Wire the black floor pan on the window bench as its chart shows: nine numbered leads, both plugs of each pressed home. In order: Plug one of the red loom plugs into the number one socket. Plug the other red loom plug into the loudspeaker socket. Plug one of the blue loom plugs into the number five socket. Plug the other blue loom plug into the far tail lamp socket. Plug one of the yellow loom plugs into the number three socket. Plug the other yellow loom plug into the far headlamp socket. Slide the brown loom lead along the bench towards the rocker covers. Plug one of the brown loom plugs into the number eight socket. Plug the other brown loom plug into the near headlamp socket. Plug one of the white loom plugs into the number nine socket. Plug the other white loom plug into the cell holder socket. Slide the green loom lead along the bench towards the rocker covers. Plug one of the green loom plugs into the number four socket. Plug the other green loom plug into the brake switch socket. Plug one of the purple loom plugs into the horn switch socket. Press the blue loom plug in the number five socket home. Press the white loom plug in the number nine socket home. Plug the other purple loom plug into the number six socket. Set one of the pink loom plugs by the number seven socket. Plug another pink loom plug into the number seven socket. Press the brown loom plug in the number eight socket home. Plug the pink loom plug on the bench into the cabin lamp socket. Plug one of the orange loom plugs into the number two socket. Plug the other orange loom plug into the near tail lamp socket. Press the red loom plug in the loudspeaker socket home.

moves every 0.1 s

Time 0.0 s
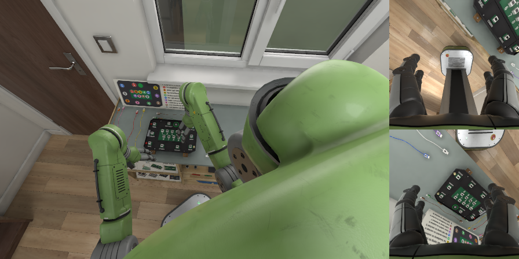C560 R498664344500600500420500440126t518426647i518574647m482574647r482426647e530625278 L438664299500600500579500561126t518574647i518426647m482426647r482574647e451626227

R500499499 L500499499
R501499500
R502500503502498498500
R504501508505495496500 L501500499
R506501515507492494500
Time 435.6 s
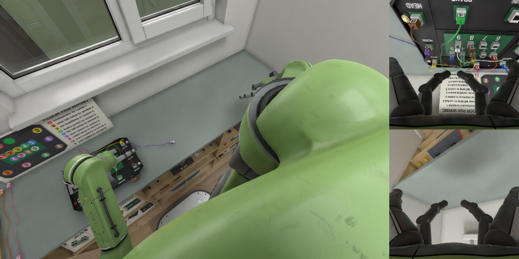C560 R579645387493587549401500486126t518402631i518604628m482521646r482478647e545616295 L411657302471586541420501441126t518598631i518396628m482486646r482514647e453638214

L504505479
L503513485
L501518492
L500516498
L500511499
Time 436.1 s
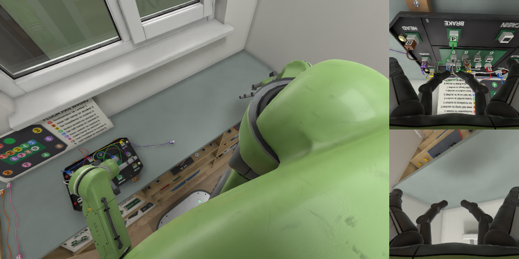C560 R579645387493587549401500486126t518402631i518604628m482521646r482478647e545616295 L412664298471587541420500441126t518598631i518396628m482486646r482514647e456639206

hold
hold
hold
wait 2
L500503499
L501505499
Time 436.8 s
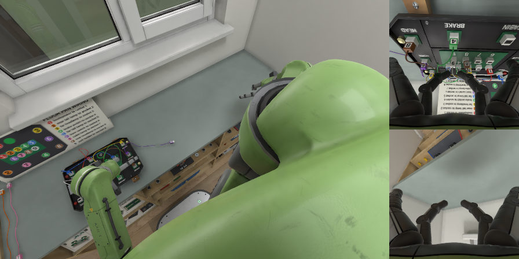C560 R579645387493587549401500486126t518402631i518604628m482521646r482478647e545616295 L412665298470587540420500440126t518598631i518396628m482486646r482514647e457639206

L501506499
L501505499
hold
hold
hold
Lm500508499r500492499
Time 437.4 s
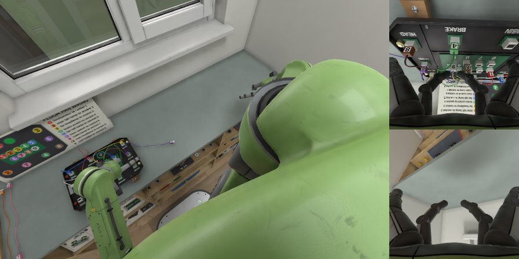C560 R579645387493587549401500486126t518402631i518604628m482521646r482478647e545616295 L412667298471587541420500441126t518598631i518396628m482486646r482514647e457639205

hold
hold
hold
hold
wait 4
L499501499
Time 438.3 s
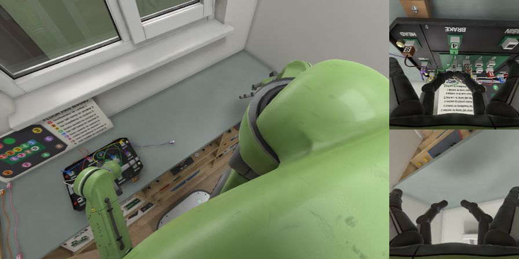C560 R579645387493587549401500486126t518402631i518604628m482521646r482478647e545616295 L412667298471587541420500441126t518598631i518396628m482492646r482508646e457639205

L499502498
L499503498m500503499
L499505498m500505499
L499507499m500506499r500498499
L499508498m500508499r500496498
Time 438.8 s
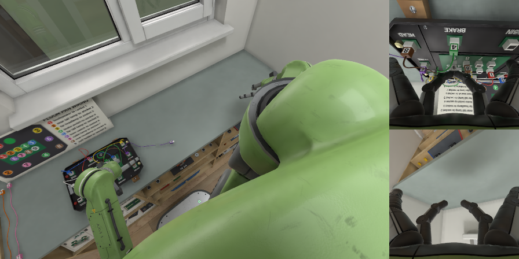C560 R579645387492587549401500486126t518402631i518604628m482521646r482478647e544616296 L411668298470586542420501441126t518598631i518396628m482492646r482508646e457639204

L499508498m500509498r500494498
Lm500510498r500492498
Lm500511497r500490497
Lm500511496r500488496
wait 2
L499505498
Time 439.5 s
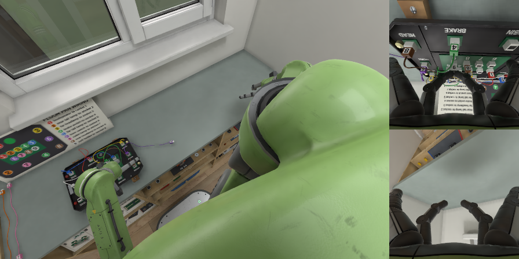C560 R579645387492587549401500486126t518402631i518604628m482521646r482478647e544616296 L411668298470585542420501441126t518598631i518396628m482493647r482508647e457639204

L499503498
L499500499
L499498499
L499498499
Lm500502497r500498497
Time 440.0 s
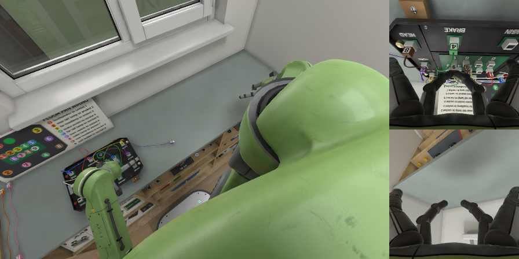C560 R579645387493587549401500486126t518402631i518604628m482521646r482478647e545616295 L412667297471586541419501441126t518598631i518396628m482492647r482507647e457639204

hold
Lm500501497
Lm500500497r500500497
Lm500492498r500508498
Lr500509499
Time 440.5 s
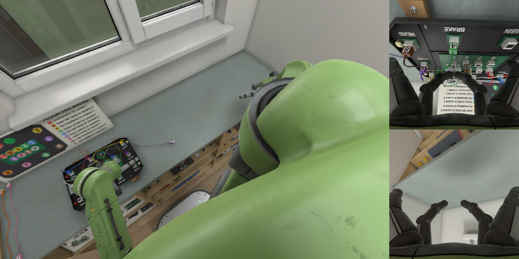C560 R579645387493587549401500486126t518402631i518604628m482521646r482478647e545616295 L412667298471587541420500441126t518598631i518396628m482489644r482510643e457639205

Lm500491501r500509502
Lm500496502r500505503
Lm500499503r500502503
Lm500501502
Lr500499501
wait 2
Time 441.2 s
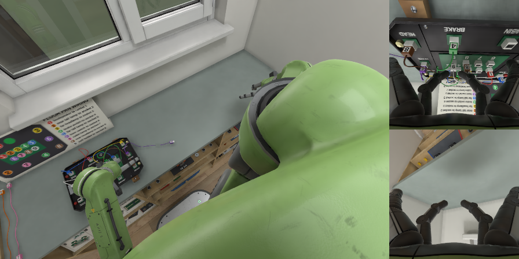C560 R579645387493587549401500486126t518402631i518604628m482521646r482478647e545616295 L412667298471587541420500441126t518598631i518396628m482483647r482517647e457639205

L500492499
L500481499
L500462499
L500448500e491494522
Re500502501 L499448500e490493525
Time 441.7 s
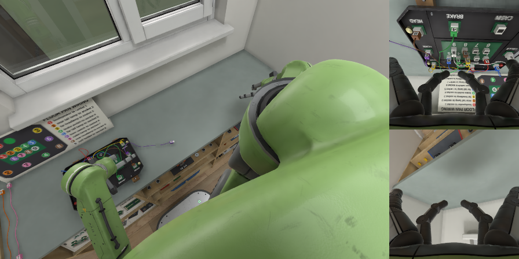C560 R579645387493587549401500486126t518402631i518604628m482521646r482478647e545616295 L412654298470586541420501441126t518598631i518396628m482484647r482516647e455638210

L499459500e491493523
L499477500
hold
L500499499
hold
hold
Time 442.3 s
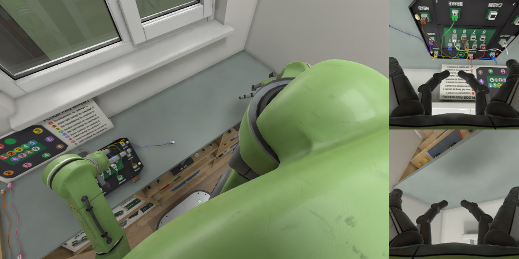C560 R579646387493587549401500486126t518402631i518604628m482521646r482478647e545618295 L412643298471587541420501441126t518598631i518396628m482484647r482516647e453636216

L503501500500498498500
L506502503499496495500
L512504507497494490500
L517505510496491486500
L521506513495489482500
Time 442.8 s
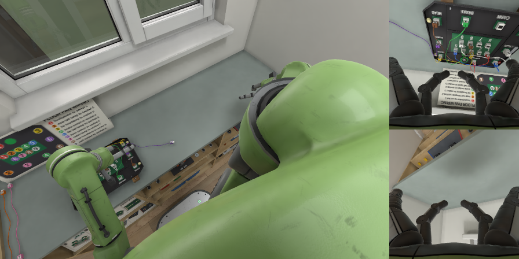C560 R579646387493587549401500486126t518402631i518604628m482521646r482478647e545618295 L417645301478591535426508433126t518598631i518396628m482484647r482516647e451633220

L524507515494487479500
L525507516494486478500
L525506516494486477500
L525504516494486477500
L524503515494486477500
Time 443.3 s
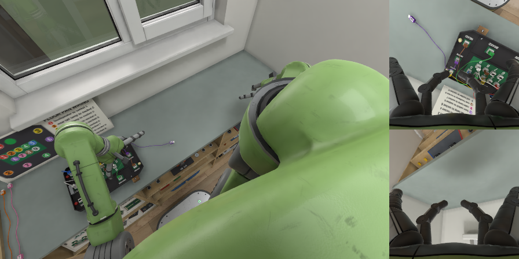C560 R579646387493587549401500486126t518402631i518604628m482521646r482478647e545618295 L432649310511597522454524415126t518598631i518396628m482484647r482516647e447621232

L524501515494487478500
L523499516494486478500
L523497517495486478500
L523498516495486477500
L522499515495486477500e493498511
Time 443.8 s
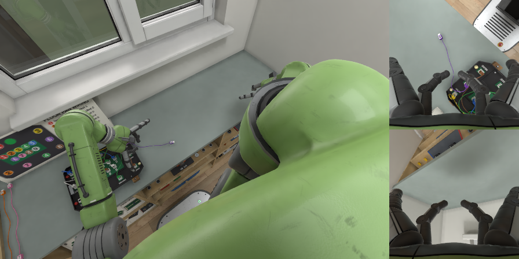C560 R579646387493587549401500486126t518402631i518604628m482521646r482478647e545618295 L444649318540590518483526405126t518598631i518396628m482484647r482516647e444616238

L521501516494486477500e494501509
L521504516494486478500e495504507
Re500499500 L522508516494486478500e497508505
L522515515495485478500
L521521515495485478500
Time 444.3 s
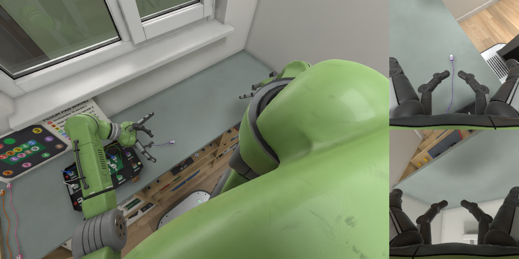C560 R579645387493587549401500486126t518402631i518604628m482521646r482478647e545617295 L456651326568570522516515402126t518598631i518396628m482484647r482516647e442618241

L519528513495487480500
L516533511496489482500
L512532508498491487500
L508528505499493491500
L504520502
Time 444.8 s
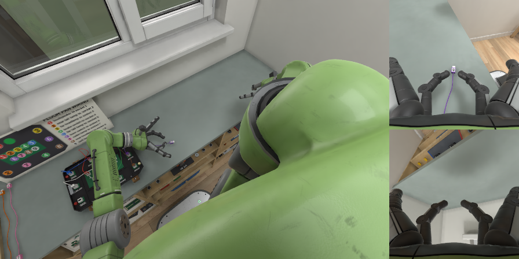C560 R579645387493587549401500486126t518402631i518604628m482521646r482478647e545617295 L464665332580551530535500406126t518598631i518396628m482484647r482516647e442624242

L501513500500498498500
L500505499
hold
hold
hold
